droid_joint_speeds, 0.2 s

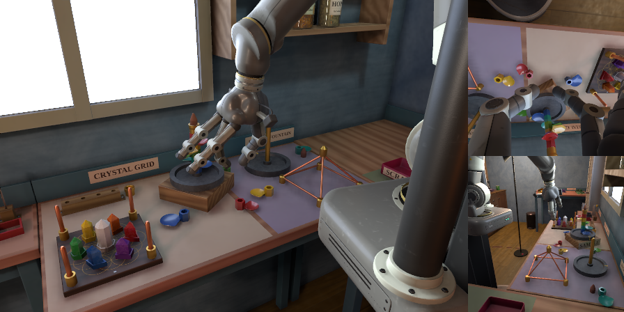R joints -32 4 5 131 -6 41 -82, 390 261 176, 11 14 -98, -27 96 11, 22, tips 0 -24 176, 30 124 157, 0 22 178, -30 124 157. Torso joints 769. Camera -316 446 519, 88 -23 -42, -25 -97 -1

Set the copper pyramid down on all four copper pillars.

[0.38, -0.10, -0.25, 0.05, 0.14, 0.21, -0.63, 0.85, 0.000, 0.000, 0.000, 0.000, 0.000, 0.000, 0.000, 0.000, 0.000, 0.000, 0.000, 0.000, 0.000]
